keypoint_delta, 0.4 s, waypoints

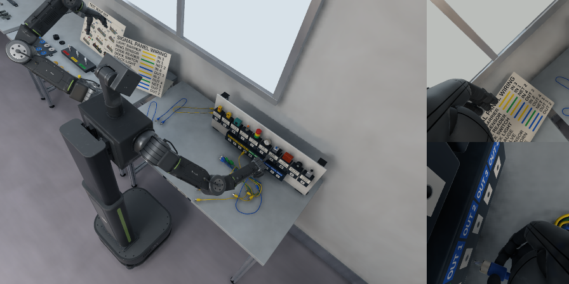R 423 1337 853, -8 59 80, 52 71 -47, 3, tips 14 27 91, 16 49 92, 5 38 53, -9 36 47, -18 35 43. L -461 803 1232, 0 100 0, -66 0 -75, 81, tips 13 10 103, 18 -89 104, 3 -90 105, -11 -90 102, -24 -88 86. Base. Camera 1390, 10 79 60, 99 -13 0

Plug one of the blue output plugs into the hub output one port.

R507499508502505496497498500t501506498i501494497r500500500l500500500 L500500500500500500500500500 B500500500
